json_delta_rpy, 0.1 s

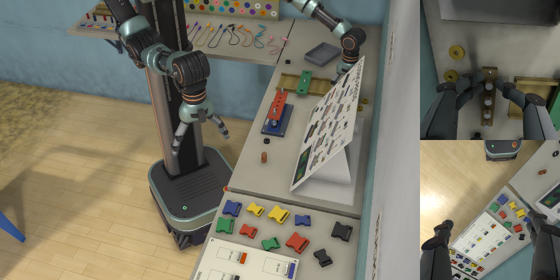R 619 -170 322, 0 0 -100, 0 100 0, 126, tips 0 -75 146, 12 74 147, -12 74 147. L 368 563 45, 0 0 -100, -71 -71 0, 18, tips 0 18 143, 12 -18 145, -12 -18 145. Base. Camera 1412 -460 1102, -68 27 -68, 44 90 -8

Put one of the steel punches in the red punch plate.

{"left": {"grip": 0.17, "thumb": {"thumb_x": 0.0, "thumb_y": -11.2, "thumb_z": -0.4}, "index": {"index_x": 0.0, "index_y": -3.9, "index_z": -0.6}, "middle": {"middle_x": 0.0, "middle_y": 11.6, "middle_z": -0.6}}}
